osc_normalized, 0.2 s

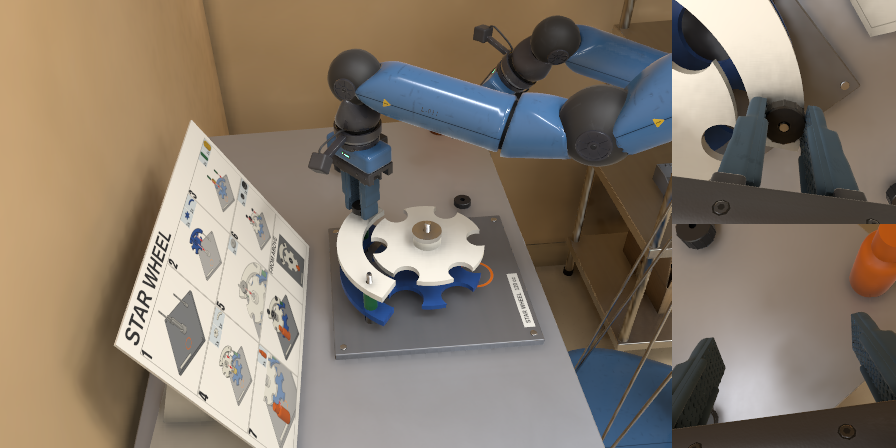R 410 -286 966, 54 -35 -77, -55 -84 0, 94. L 617 -59 958, 0 0 -100, 61 -79 0, 27. Base. Camera 656 755 1611, 0 -76 -65, -100 5 -7

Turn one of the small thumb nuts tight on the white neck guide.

[0.000, 0.000, 0.000, 0.000, 0.000, 0.000, -1.00, 0.000, 0.000, 0.000, 0.000, 0.000, 0.000, 0.07, 0.000, 0.000, 0.000]
